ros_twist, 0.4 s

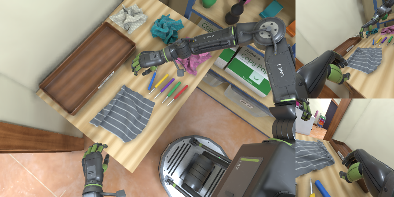R 598 -162 80, 24 40 -89, 68 59 45, 23, tips 15 28 124, 21 66 125, 4 66 125, -13 67 122, -27 69 109. L 500 195 110, 13 -42 -90, -76 54 -37, 24, tips 15 -27 124, 21 -66 126, 4 -67 125, -13 -67 122, -28 -69 109. Base. Camera 375 97 933, 14 -21 -97, -81 -59 1

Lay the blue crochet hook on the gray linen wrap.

right_twist: {linear: {x: -0.044, y: -0.032, z: -0.017}, angular: {x: -0.30, y: 0.31, z: -0.50}}
right_gripper: {position: 0.023}
right_thumb: {thumb_x: 0.000, thumb_y: 0.000, thumb_z: 0.000}
right_index: {index_x: 0.000, index_y: 0.000, index_z: 0.000}
right_middle: {middle_x: 0.000, middle_y: 0.000, middle_z: 0.000}
right_ring: {ring_x: 0.000, ring_y: 0.000, ring_z: 0.000}
right_little: {little_x: 0.000, little_y: 0.000, little_z: 0.000}
left_twist: {linear: {x: 0.000, y: 0.000, z: 0.000}, angular: {x: 0.00, y: 0.00, z: 0.00}}
left_gripper: {position: 0.024}
left_thumb: {thumb_x: 0.000, thumb_y: 0.000, thumb_z: 0.000}
left_index: {index_x: 0.000, index_y: 0.000, index_z: 0.000}
left_middle: {middle_x: 0.000, middle_y: 0.000, middle_z: 0.000}
left_ring: {ring_x: 0.000, ring_y: 0.000, ring_z: 0.000}
left_little: {little_x: 0.000, little_y: 0.000, little_z: 0.000}
cmd_vel: {linear: {x: 0.000, y: 0.000}, angular: {z: 0.000}}
